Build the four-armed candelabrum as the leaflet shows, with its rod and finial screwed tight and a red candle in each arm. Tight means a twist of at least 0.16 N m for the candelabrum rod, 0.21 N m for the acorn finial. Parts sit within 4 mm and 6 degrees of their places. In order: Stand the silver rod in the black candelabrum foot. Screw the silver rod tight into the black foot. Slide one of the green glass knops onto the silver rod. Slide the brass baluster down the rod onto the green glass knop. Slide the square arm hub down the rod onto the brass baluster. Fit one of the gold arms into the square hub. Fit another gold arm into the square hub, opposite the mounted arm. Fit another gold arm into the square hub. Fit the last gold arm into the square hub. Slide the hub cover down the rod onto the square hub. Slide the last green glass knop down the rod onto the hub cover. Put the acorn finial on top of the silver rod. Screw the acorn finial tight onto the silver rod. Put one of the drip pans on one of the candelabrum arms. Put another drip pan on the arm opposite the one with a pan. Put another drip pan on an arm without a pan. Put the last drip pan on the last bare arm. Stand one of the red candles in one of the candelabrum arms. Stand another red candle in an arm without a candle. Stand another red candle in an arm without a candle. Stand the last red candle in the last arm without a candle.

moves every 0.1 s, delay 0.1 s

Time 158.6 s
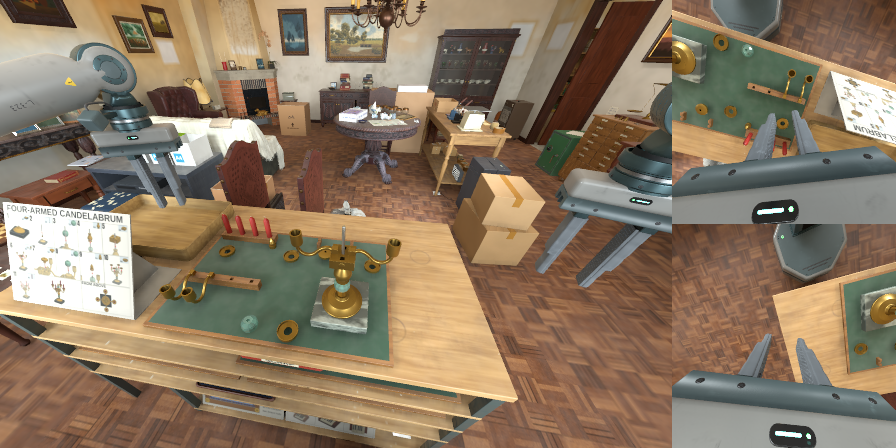C537 R598577314500600500415500552047e659523256 L401575365501600499403500474030e357527295

L500570499501516500500
L500570499501516500500
L500570499501516500500
L500570499501516500500
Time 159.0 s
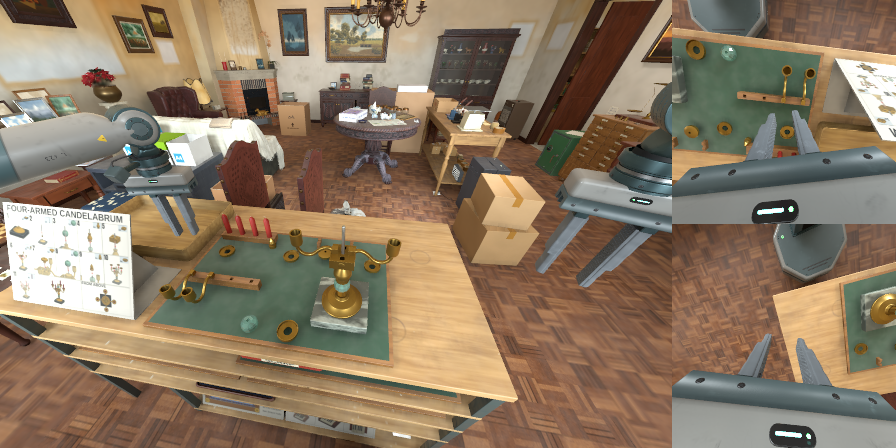C537 R598576314500600500415500552047e659523256 L401598365500600499400500492030e354536294

L500570498501515500500
L500566498501513499500
L500558499501510499500
L500539499
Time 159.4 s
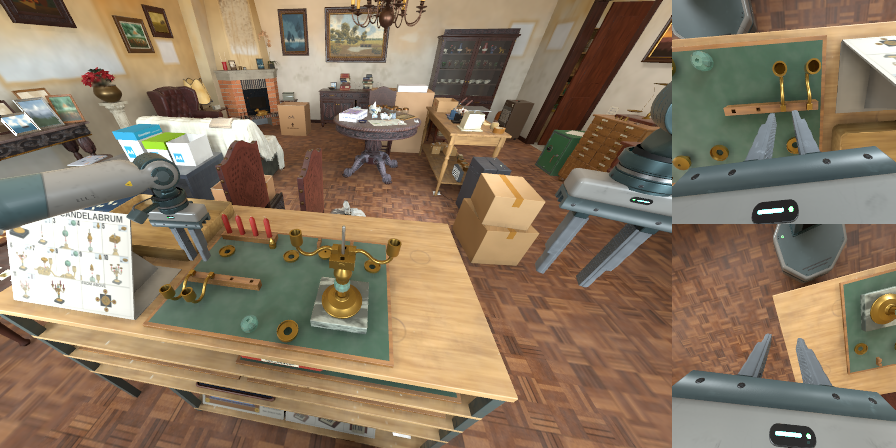C537 R598576314500600500415500552047e659523256 L401621365500600499400500510030e353546295

L500520499501503500500
hold
hold
hold
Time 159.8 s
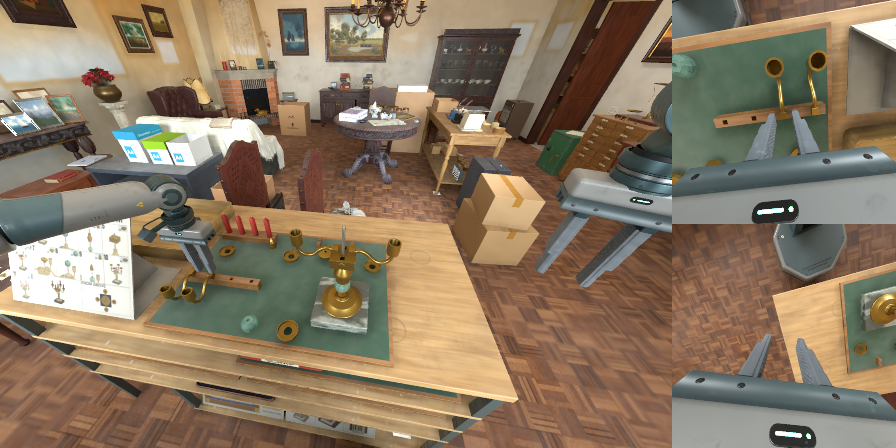C537 R598576314500600500415500552047e659523256 L401632365500600500401500515030e353551295

hold
hold
hold
L501498500
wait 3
L501510499501500500500
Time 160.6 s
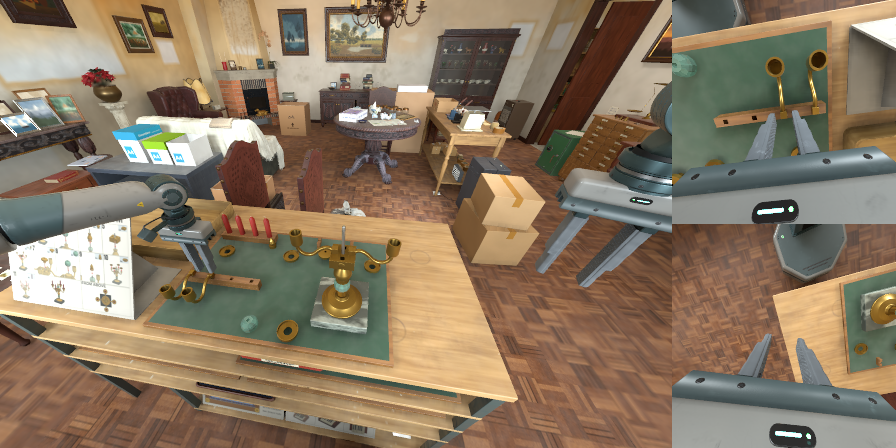C537 R598576314500600500415500552047e659523256 L401631365500600500401500515030e353551295

L501521499502500500500
L501525499
L500522499502500500500
L500513500
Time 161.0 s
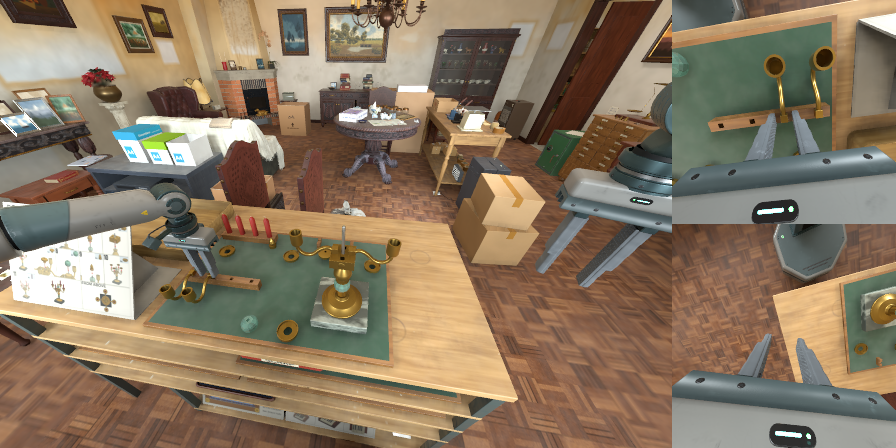C537 R598576314500600500415500552047e659523256 L401637365500600502401500515030e353553295

L500506499
hold
L500499499500500500470
Le502498503
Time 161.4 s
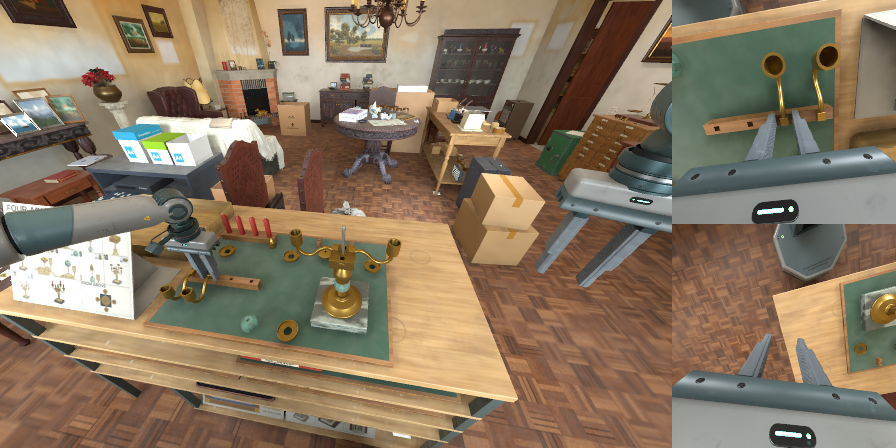C537 R598576314500600500415500552047e659523256 L401640365500600503401500515024e353554295

L500499499
hold
hold
hold
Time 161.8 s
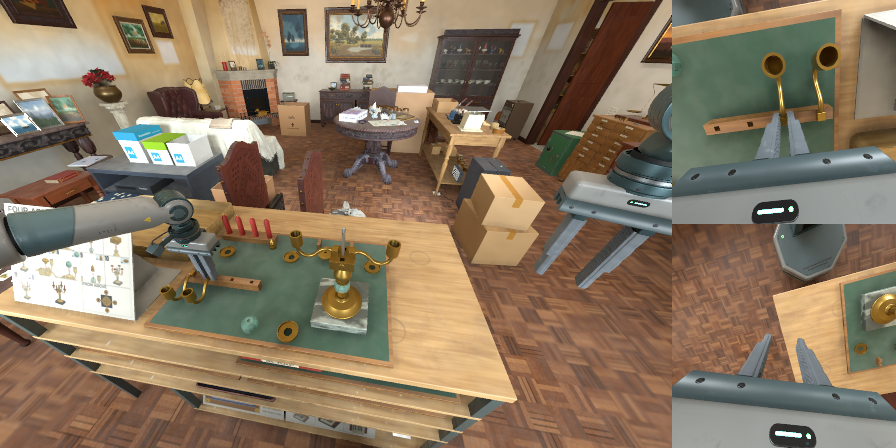C537 R598577314500600500415500552047e659524256 L401641365500600503401500515013e353555296

L500491499
L500482499
L501474499
L503471497
L514468490
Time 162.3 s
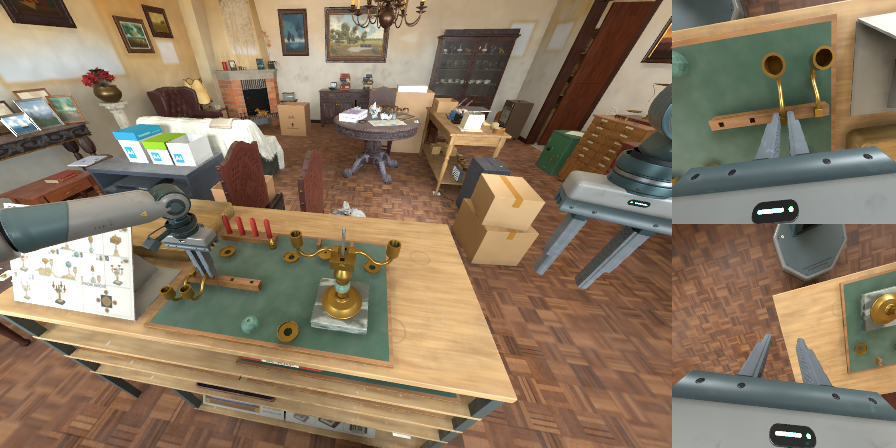C537 R598577314500600500415500552047e659524256 L401636365500600503401500515013e352553295

L526465482e502483501
L538462474
L544460470
L547458468
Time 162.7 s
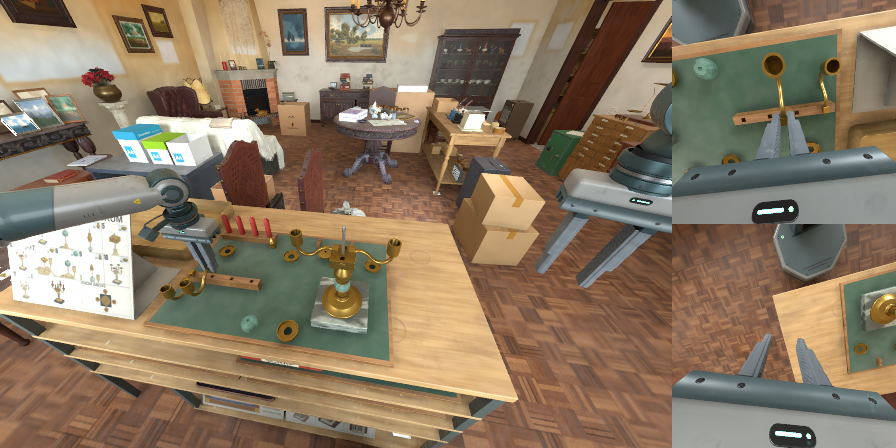C537 R598577314500600500415500552047e659523256 L408625361500600503401499515013e352548294

L547458468
L547458468
L547458468498500499500
L548458467e520474518
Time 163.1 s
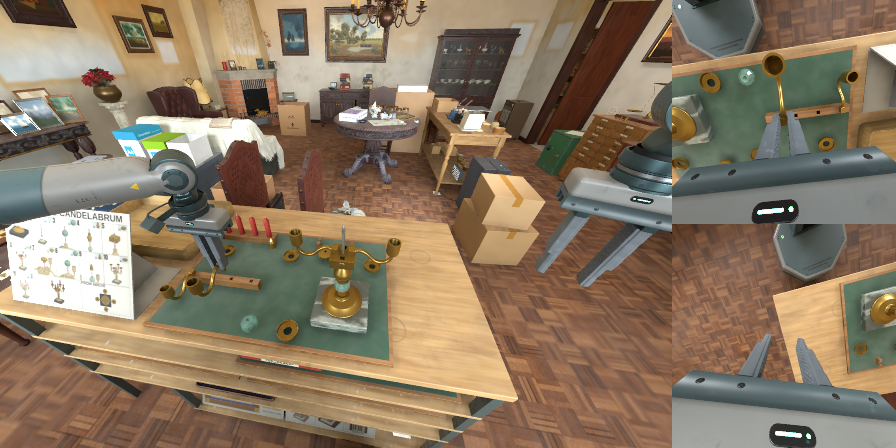C537 R598576314500600500415500552047e659523256 L423611351500600503401499515013e355541298

L548458468e524472520
L550460471e529470523
L552464475e533470525
L556469481499501500500
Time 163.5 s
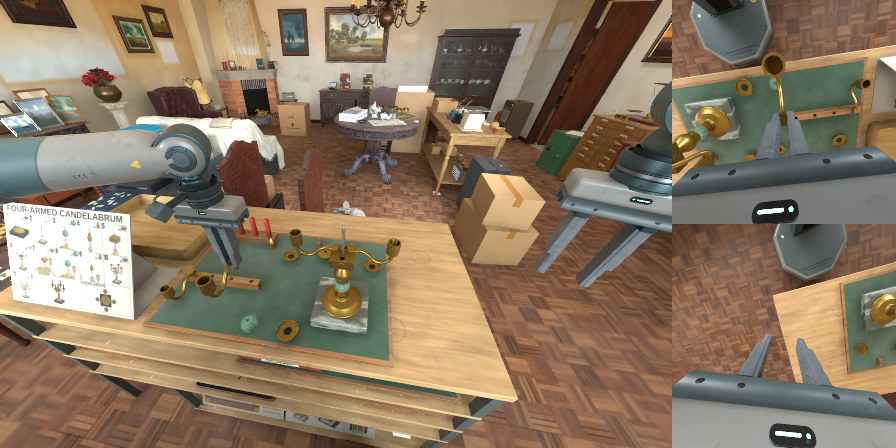C537 R598576314500600500415500552047e659523256 L441597340500600503401500515013e362532303

L559473487
L563479493
L566482498499500499500e557478534
L567485500e561479532
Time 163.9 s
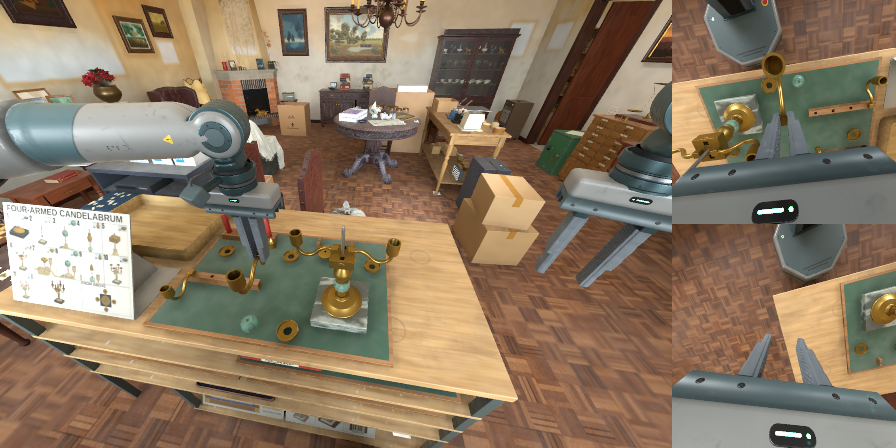C537 R598576314500600500415500552047e658523256 L461588336499600502401499515013e376523313

L568486502e562481529
L568487502e565485527
L567487503500500500500e565487524
L564488503e562488519
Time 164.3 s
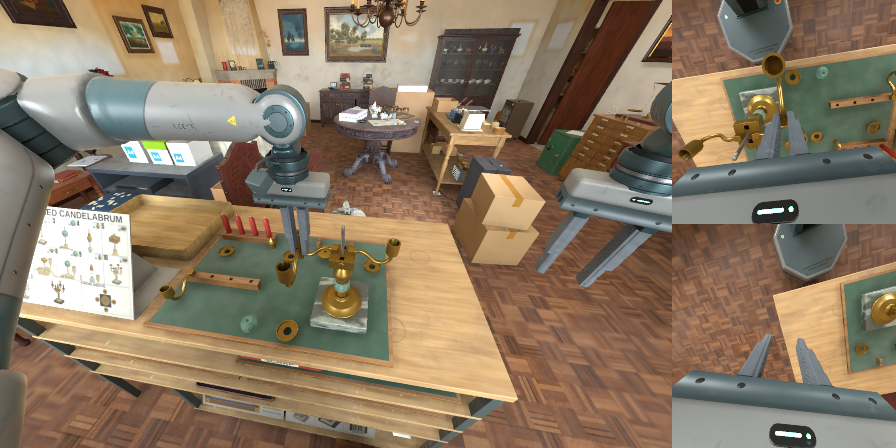C537 R598577314500600500415500552047e658523256 L483584337500600501401499515013e396516324

L558490503
L541499502500500499500
L524508500
L509510499
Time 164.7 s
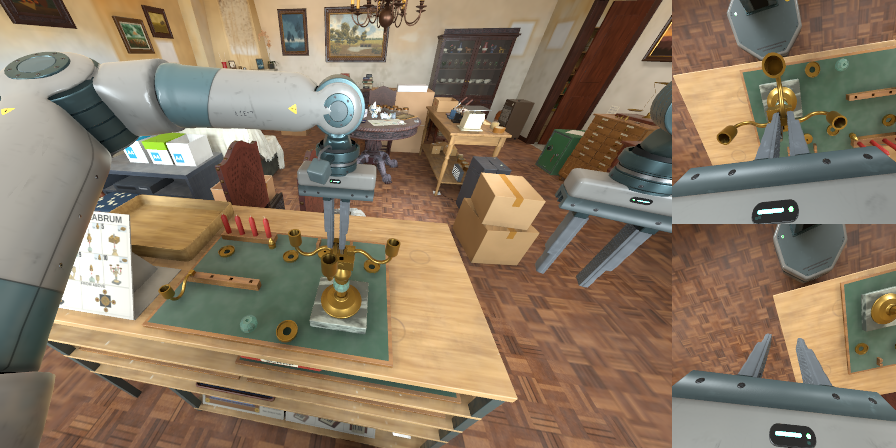C537 R598577314500600500415500552047e658523256 L500582338499600501401499515013e416513329

hold
hold
hold
hold
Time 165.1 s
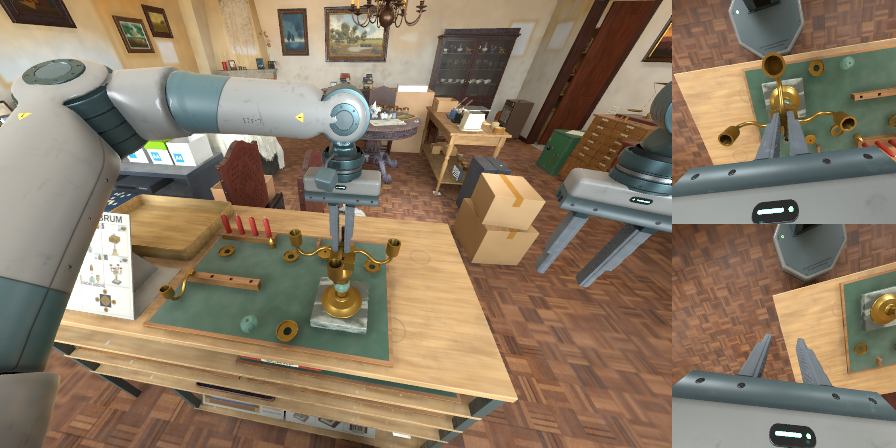C537 R598576314500600500415500552047e658523256 L503584338500600501401500515013e418514330

hold
L498499499
L497499499
hold
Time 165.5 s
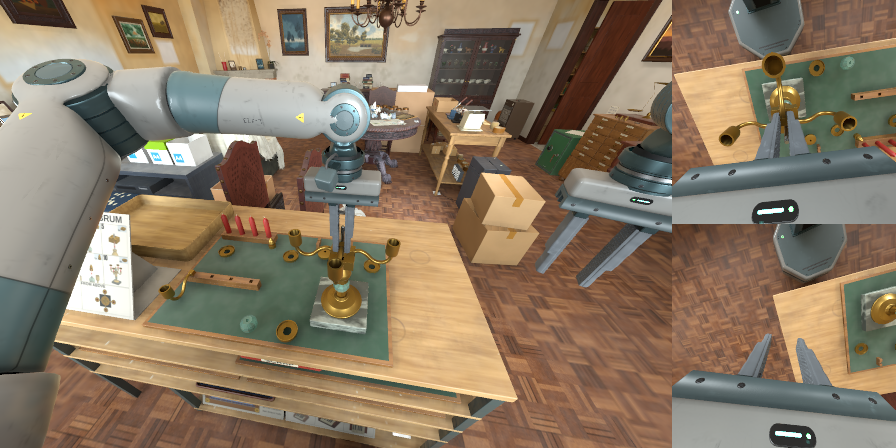C537 R598577314500600500415500552047e658523256 L503584338500600501401500515013e418514330

hold
hold
L499502498499500501500
L500505498
L500508498
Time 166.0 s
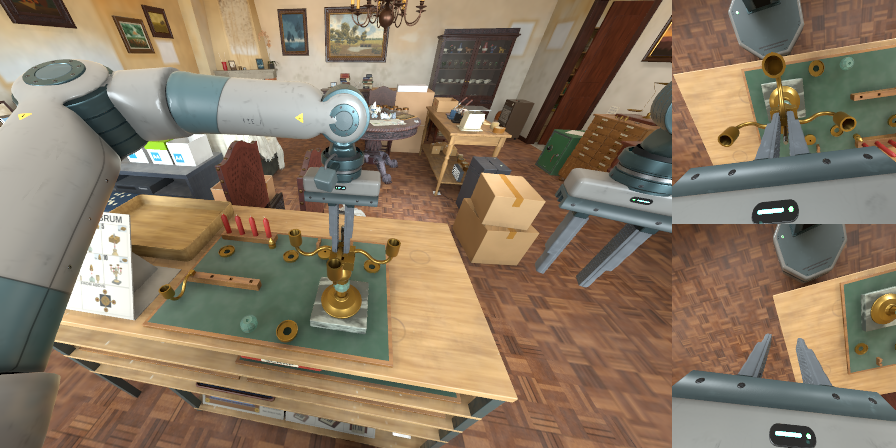C537 R598577314500600500415500552047e658523256 L503585338499600500401499515013e418515330

L500509499
L499506499
hold
hold
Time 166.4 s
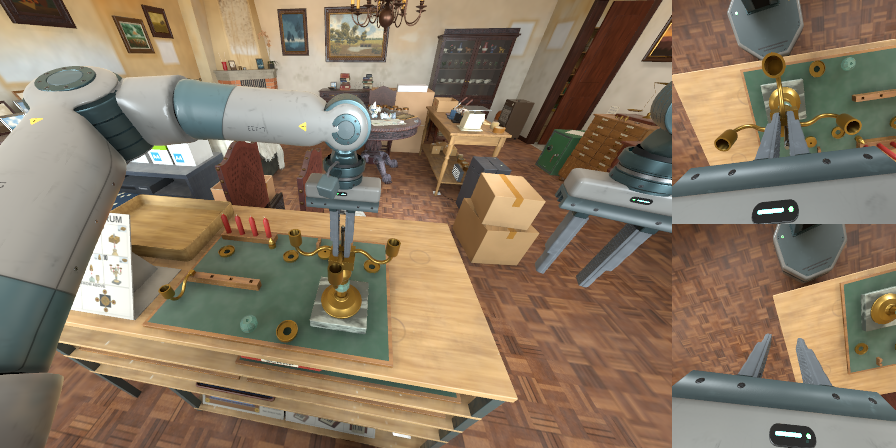C537 R598577314500600500415500552047e658523256 L503588338499600500401499515013e419516331

hold
L499505499
L499510499
L499513499
L499512498
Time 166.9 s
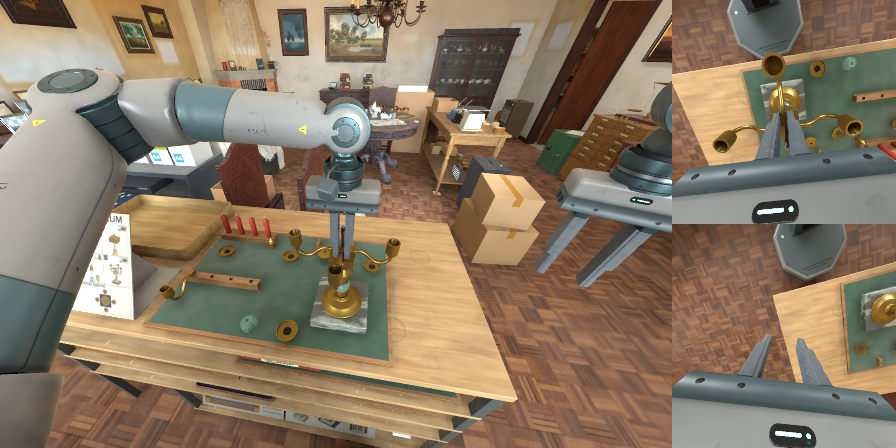C537 R598577314500600500415500552047e658523256 L503589338499600500401499515013e419517332

L499508498
hold
hold
hold
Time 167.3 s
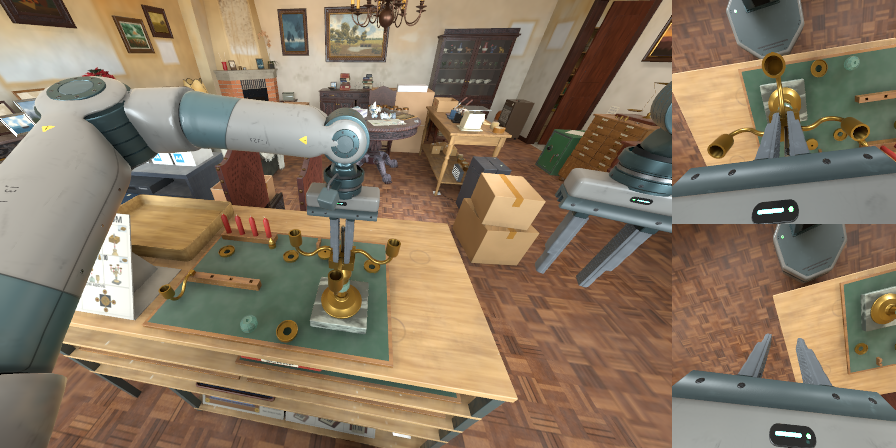C537 R598577314500600500415500552047e658523256 L503592338499600500401499515013e419519332

hold
L499501499500499500514
L499501499500499500509
hold
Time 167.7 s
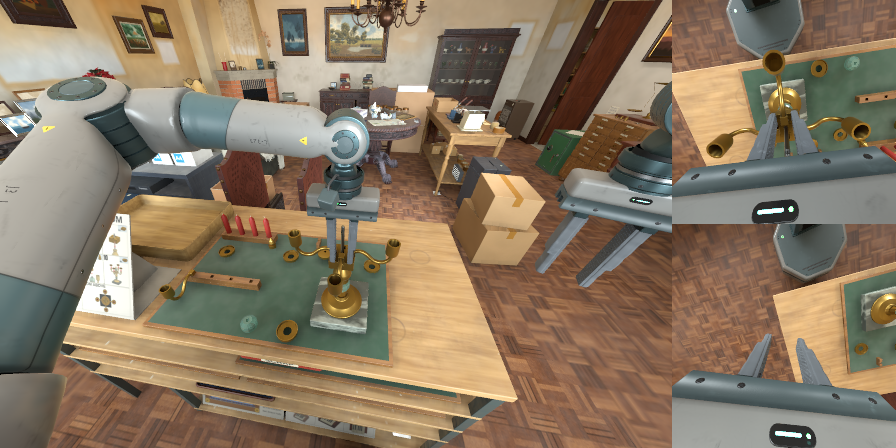C537 R598577314500600500415500552047e658523256 L503593338499600500401499515023e419519332

L498498499
hold
hold
L499499499
hold
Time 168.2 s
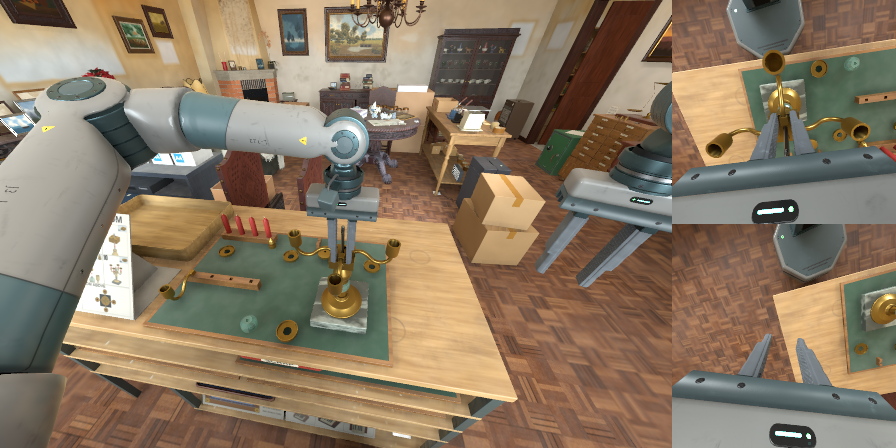C537 R598576314500600500415500552047e658523256 L503593338499600500401499514022e418519332

hold
L499489499e502491497
L496479498e499487495
L481475494e484487491
L463480488e466491487
L445488484
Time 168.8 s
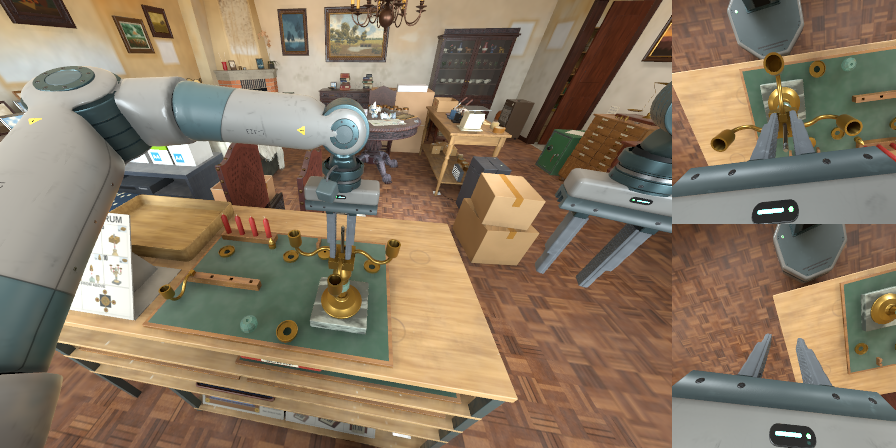C537 R598577314500600500415500552047e658523256 L501588338499600500401499514022e417516331

L434494481
L430500483
L430504487499501500508e436514474
L433510495e439518473
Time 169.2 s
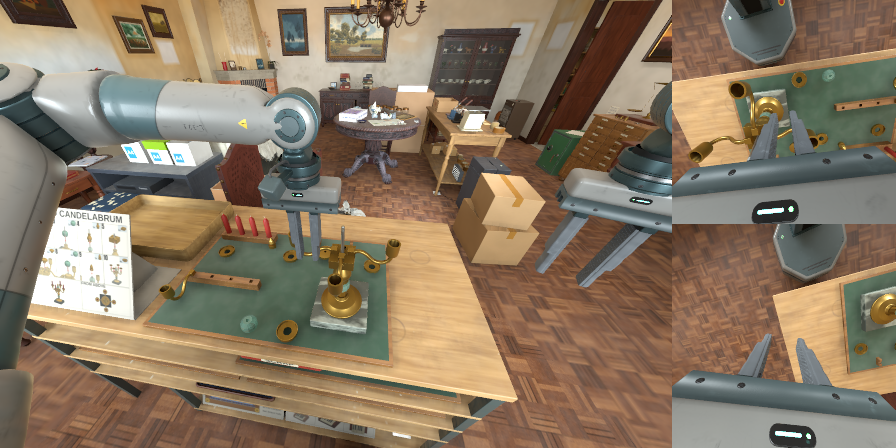C537 R598576314500600500415500552047e658523256 L482585333500600501401500514022e398516324

L434516503e442522472
L435522512e448527473
L436526520e451530473
L437529524e457531474
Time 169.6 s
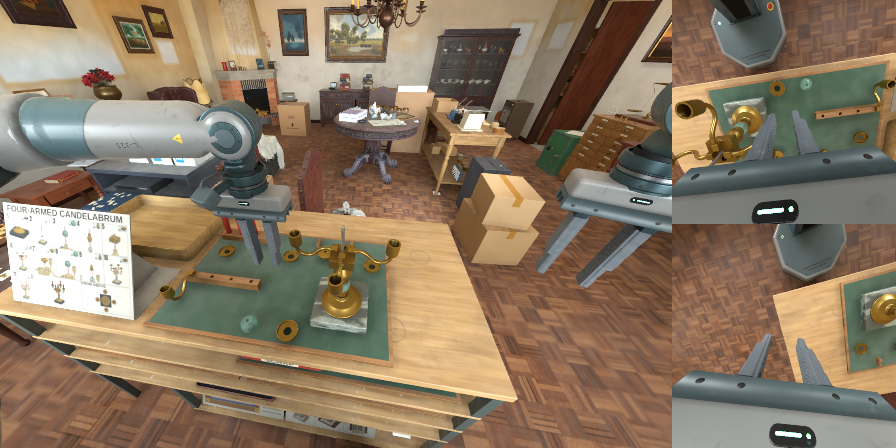C537 R598577314500600500415500552047e658523256 L461590333500600500401500515030e378522315

L438529526e461531474
L438530526e464529473
L438530527e467528473
L438530527e471525474
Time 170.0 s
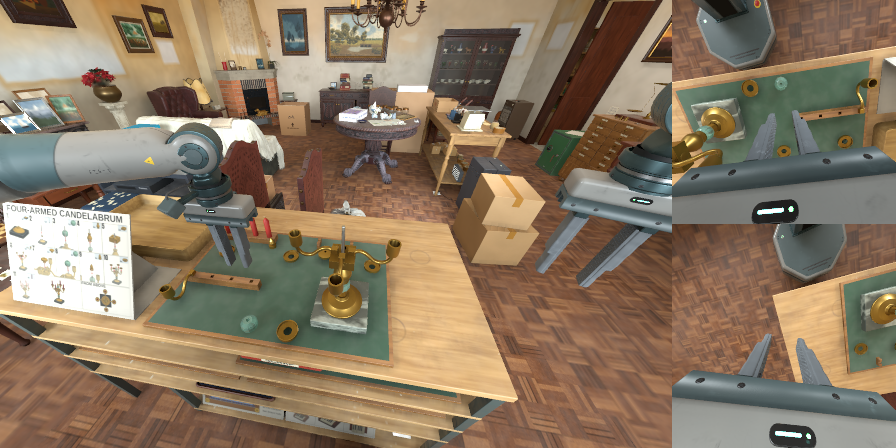C537 R598576314500600500415500552047e659523256 L441599342500600499401500515030e364533305

L438530527e475524476
L438530527e479520478
L438531527e482519480
L439530527e484517481
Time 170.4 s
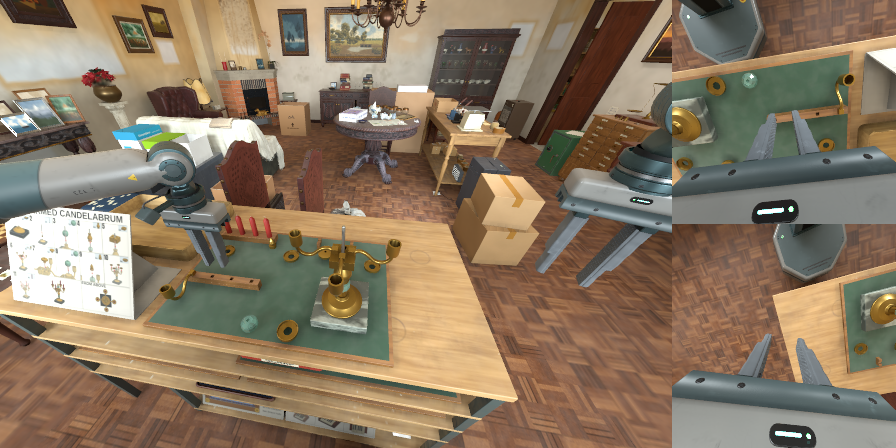C537 R598576314500600500415500552047e659523256 L420610351500600499401500515030e355541297

L439530527501500500500e488515485
L439529528
L440530527
L449532523
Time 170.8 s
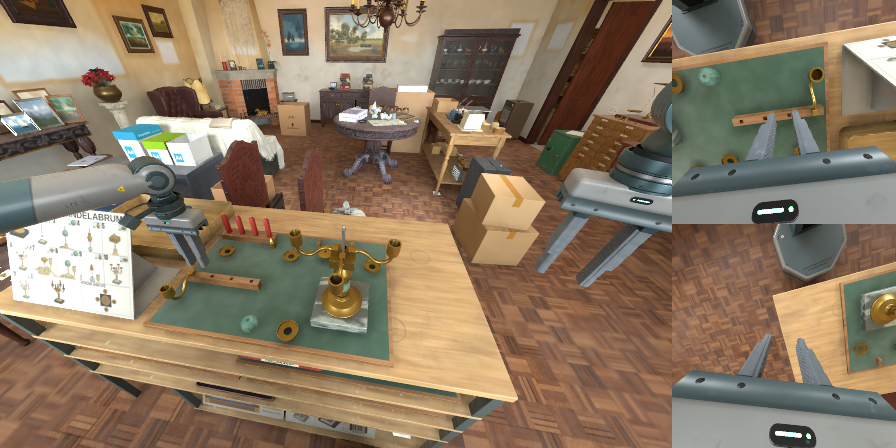C537 R598576314500600500415500552047e659523256 L400620360501600499401501515030e350546291

L460533517
L476524511502500501500
L488512505
hold
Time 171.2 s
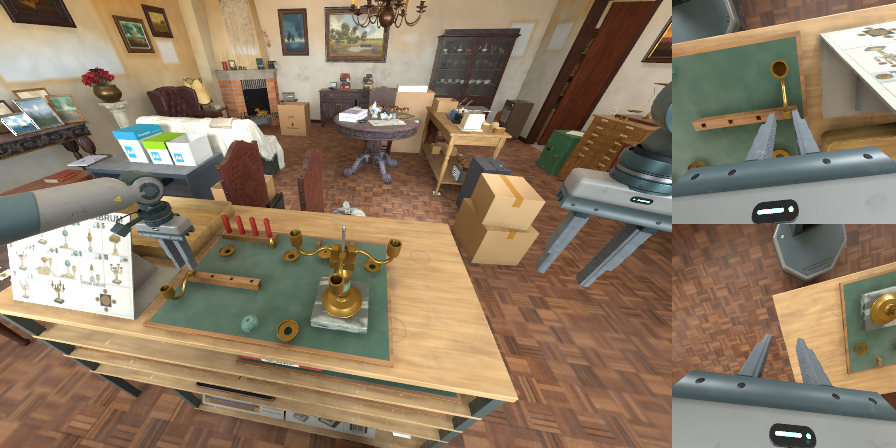C537 R598576314500600500415500552047e659523256 L385630367501600499401501515030e350551290

hold
hold
hold
hold
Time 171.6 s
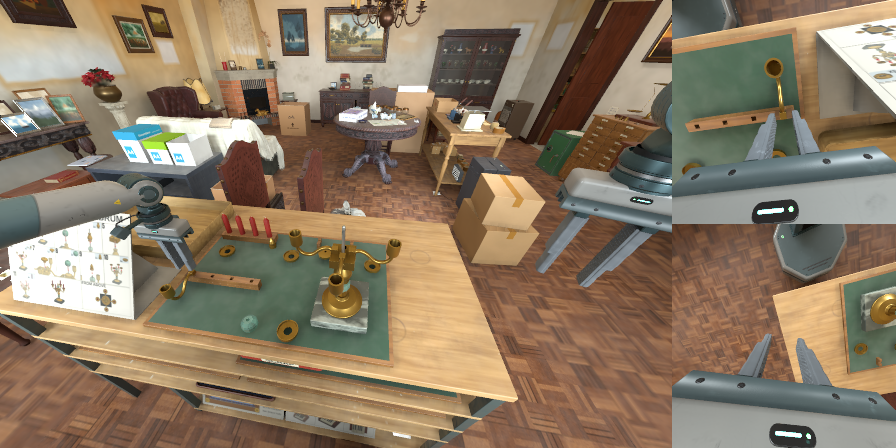C537 R598576314500600500415500552047e659523256 L384631367500600500401500515030e349551290

L501499499
L502499500
L503499500
hold
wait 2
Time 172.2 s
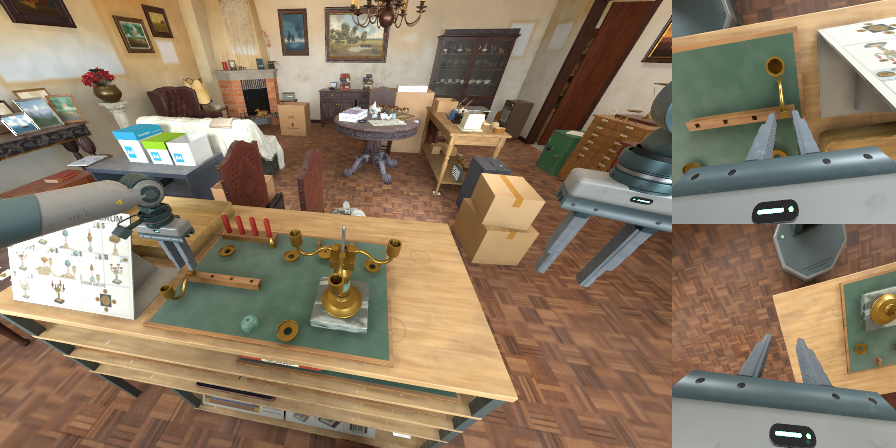C537 R598576314500600500415500552047e659523256 L385631368500600500401500515030e349551290

hold
L500509499501500500500
L499519499502500500500
L499524498
L500521499
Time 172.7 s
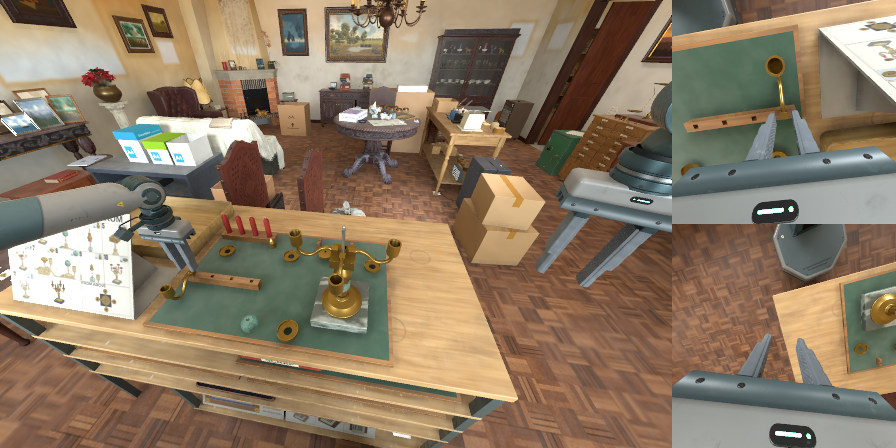C537 R598576314500600500415500552047e659523256 L385634368500600501401500515030e349552290

L500513499
L501506499501500500500
hold
L500499499501500500470
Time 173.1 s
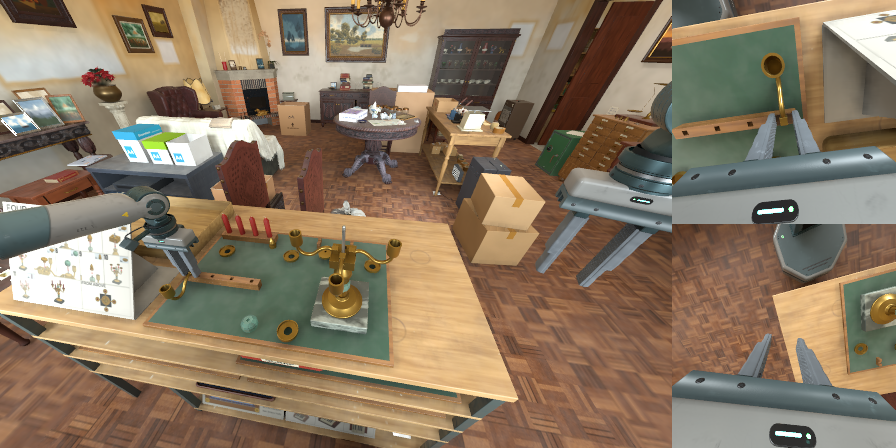C537 R598576314500600500415500552047e659523256 L385640368500600502401500515030e349554290

hold
hold
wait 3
L500491499
L500482499
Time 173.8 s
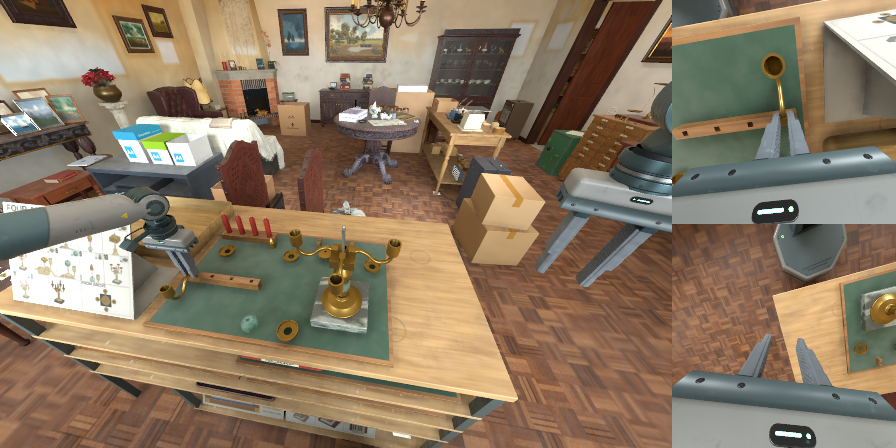C537 R598576314500600500415500552047e659523256 L385640367500600503401500515013e349554290

L501474499500499500500
L505472498500497500500
L520471499499486499500e506488509
L538471500499474499500e513485519
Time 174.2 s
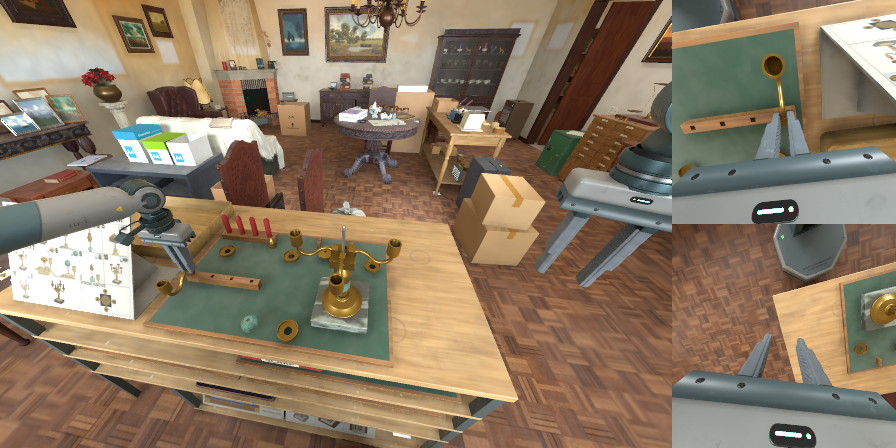C537 R598576314500600500415500552047e659523256 L385633367500600503401500514013e349552289

L554471501499464499500e519483527
L563471500498459500500
L566470500498456499500
L566471500498455499500
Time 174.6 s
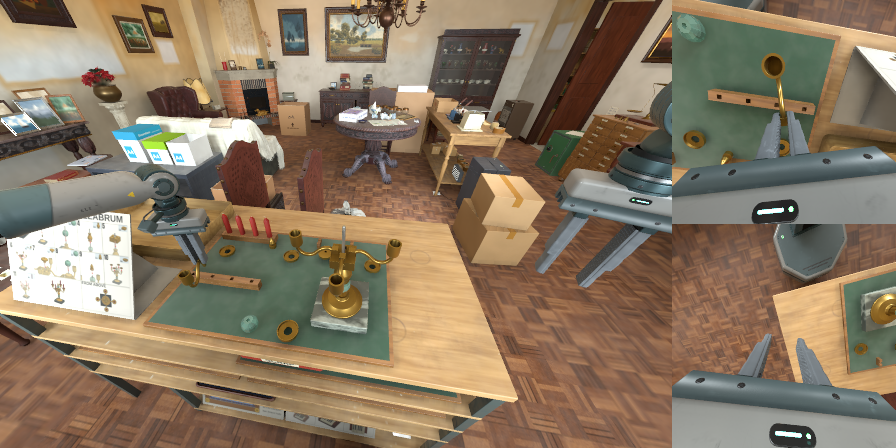C537 R598577314500600500415500552047e659523256 L397626368500600503401500486013e353547296

L566471500499454499500
L566471501499454499500e535481535
L566471501499454499500e538477534
L566470501499454498500
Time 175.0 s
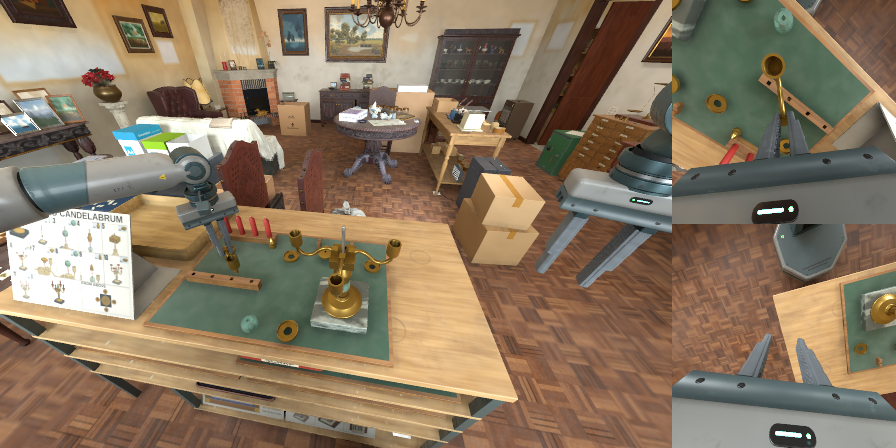C537 R598576314500600500415500552047e659523256 L419616368500600501421500439013e363542306

L565470501499454498500
L565470502500455498500
L564470502500455498500
L564470502500455498500e547476525
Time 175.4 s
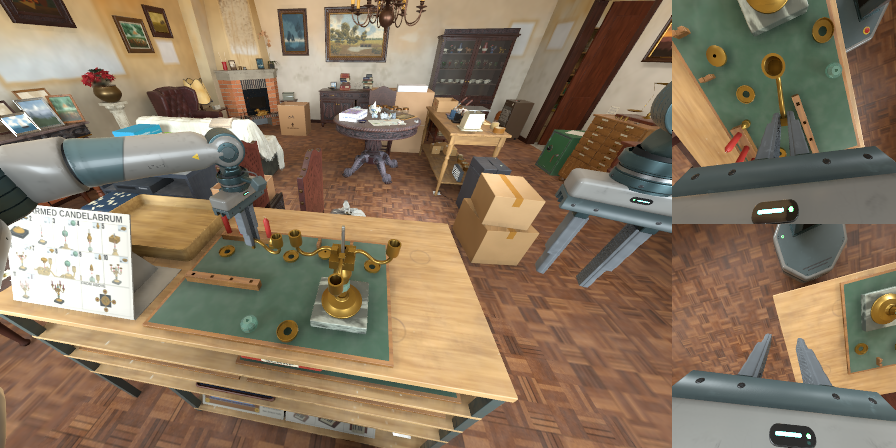C537 R598576314500600500415500552047e658523256 L443606369500600500469500405013e376534317

L564470501500454498500e549475523
L564471499500454498500e550474520
L562472495500454498500e548474516
L559473490501454498500
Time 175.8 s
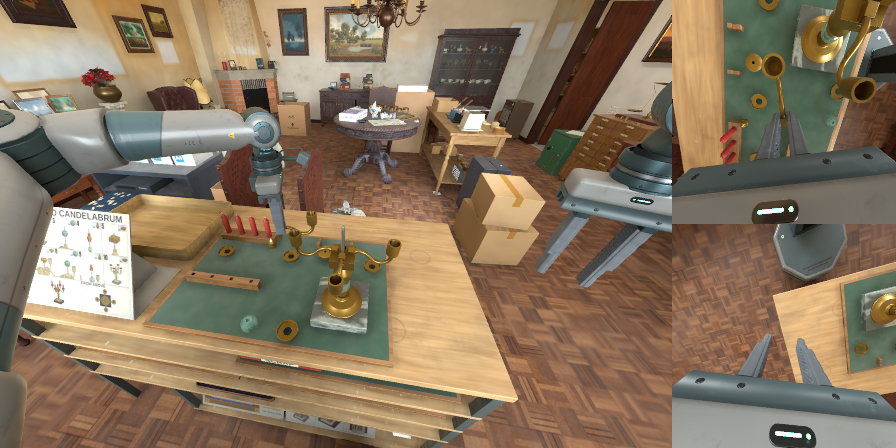C537 R598576314500600500415500552047e658523256 L462597370501600501514500401013e391526324

L556475481501454498500
L554476473501453498500
L552478466501453498500
L550479461500453498500
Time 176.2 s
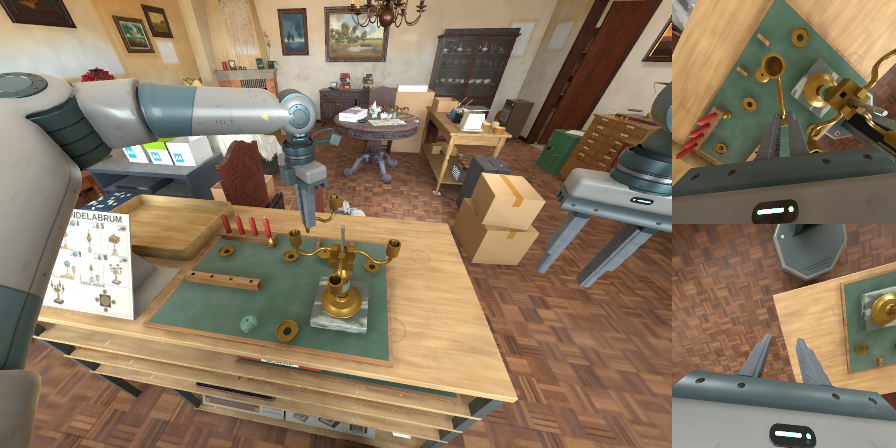C537 R598576314500600500415500552047e658523256 L484588365502600503567501426013e405516327

L547481460500455499500e540467495
L542485462500458499500e538468493
L530495472501470499500
L517505483501482499500
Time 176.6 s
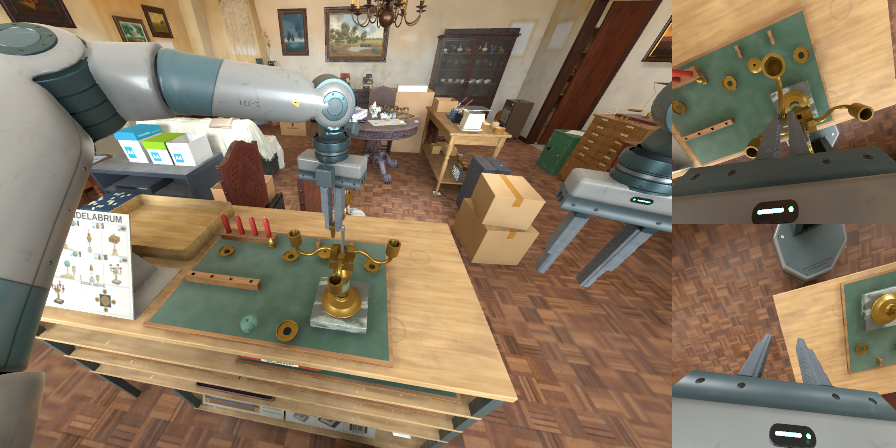C537 R598576314500600500415500552047e658523256 L500582353501600504595500469013e418505326

L506508492500492499500
hold
L499501499
hold
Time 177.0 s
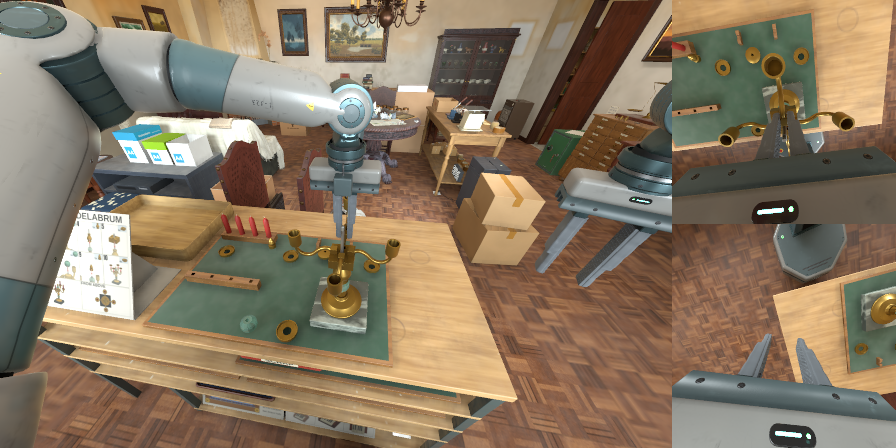C537 R597576314500600500415500552047e658523256 L505584349501600505599500485013e422503326

hold
hold
hold
L497499499
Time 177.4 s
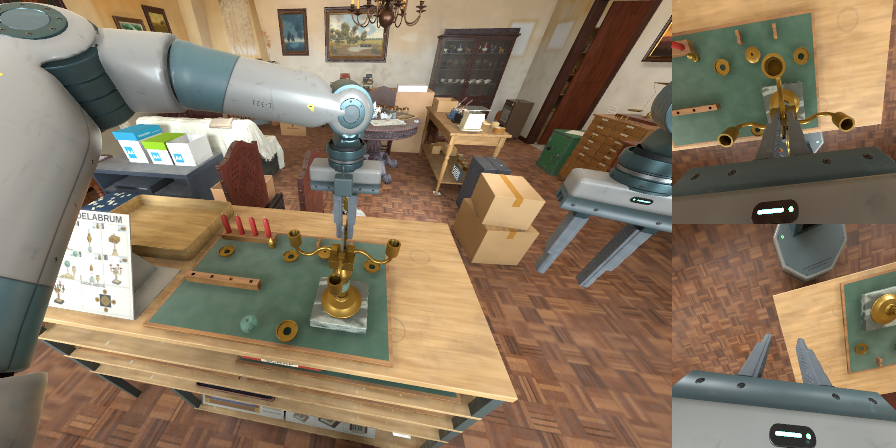C537 R598576314500600500415500552047e658523256 L505584349501600505599500485013e422503326

hold
hold
L498499498
hold
hold
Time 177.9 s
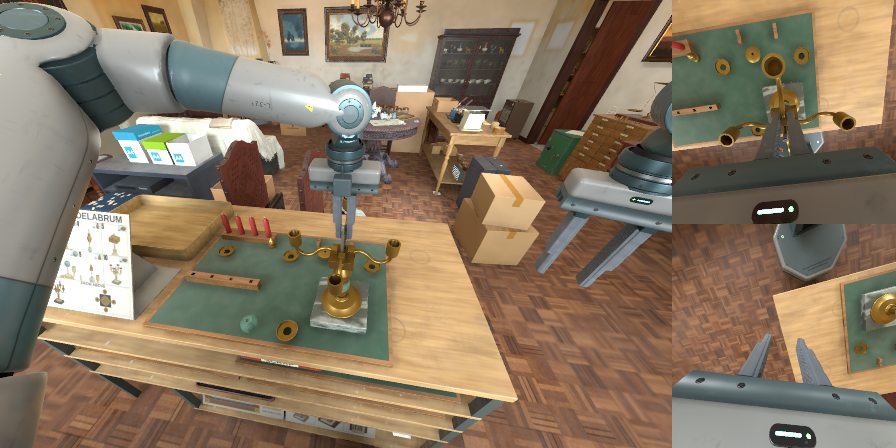C537 R598576314500600500415500552047e658523256 L505584349501600505599500485013e422503326

hold
L499501499
L499503499499500501500
L499505499
L499506500
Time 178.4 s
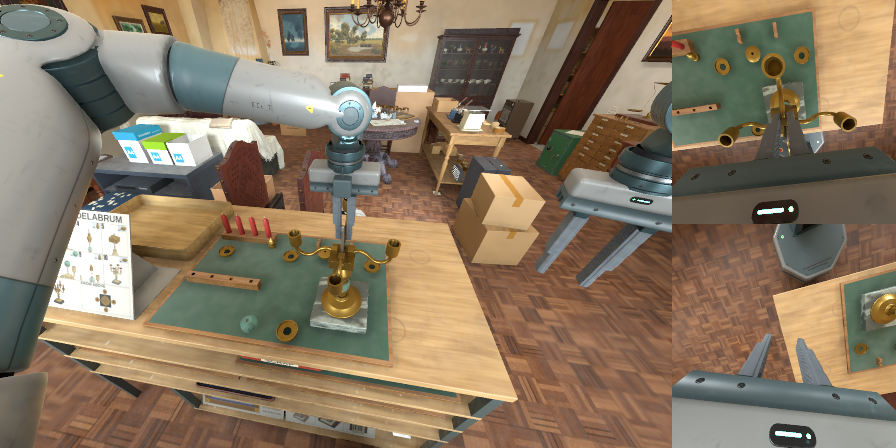C537 R598576314500600500415500552047e658523256 L505585349501600504599500485013e422504326

L499507500
L498507499
hold
hold
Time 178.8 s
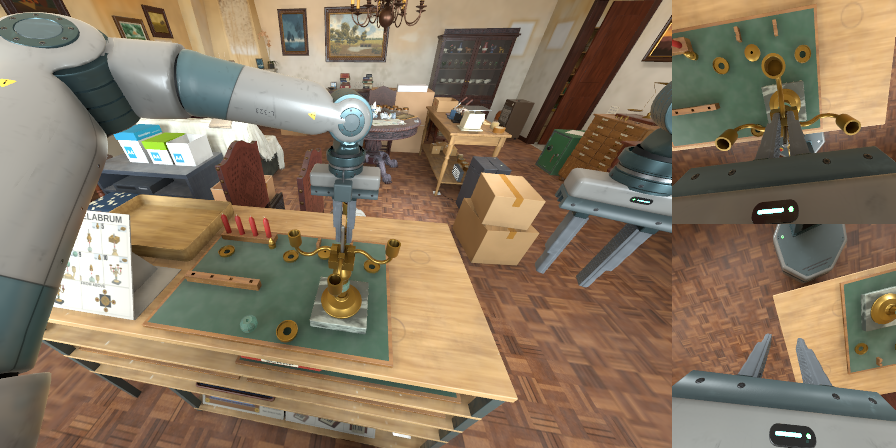C537 R598577314500600500415500552047e658523256 L504587349500600503599500485013e423505327

hold
hold
L499505500
L499510500
L499513500
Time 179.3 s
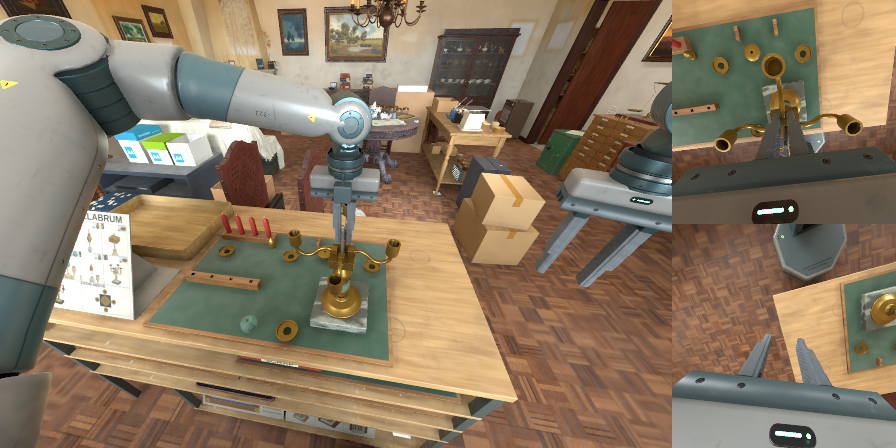C537 R598576314500600500415500552047e658523256 L504588349500600503599500485013e422505327

L499512500
hold
L499503499
hold
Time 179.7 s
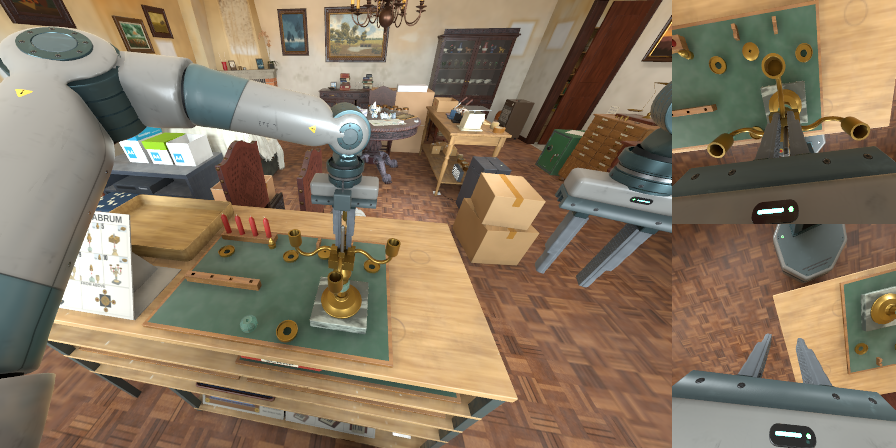C537 R598576314500600500415500552047e658523256 L504592349500600503599500485013e423508328

hold
L499500499500500500515
L499500499500500500509
hold
hold
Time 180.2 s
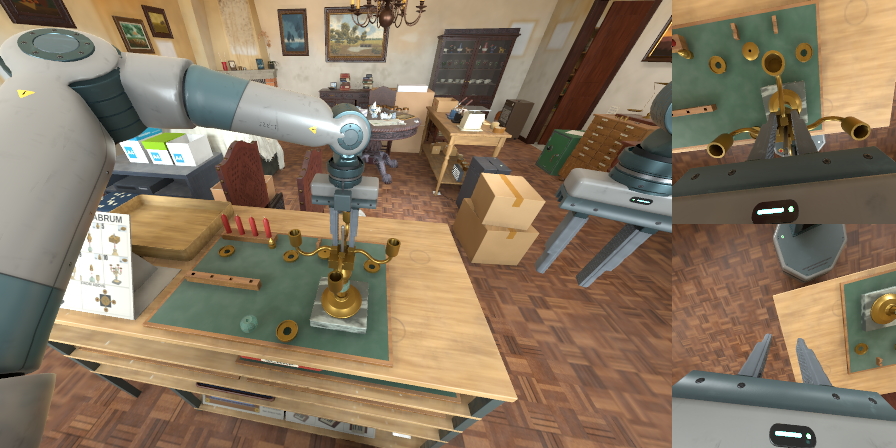C537 R598577314500600500415500552047e658523256 L504592349500600503599500485022e423508328

hold
hold
L499489499
L499481502
L501480514500499500500
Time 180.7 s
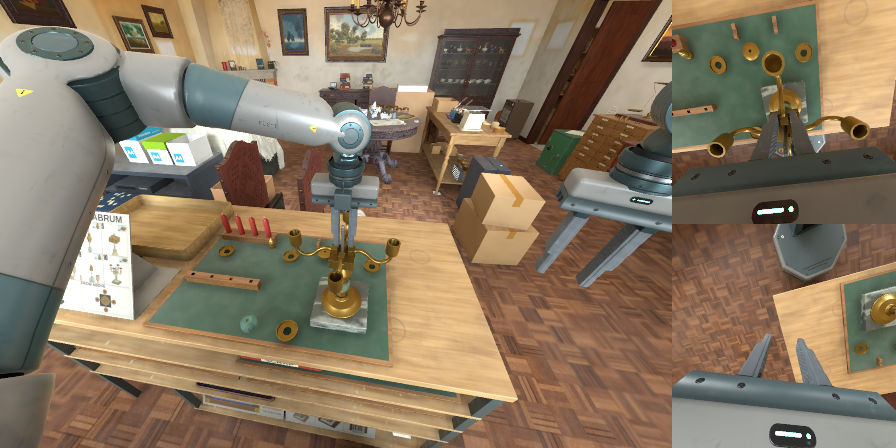C537 R598576314500600500415500552047e658523256 L504592349500600503599501485022e423508328

L503487529500498500500
L505499546
L507508557500497500500
L507515563500497500500
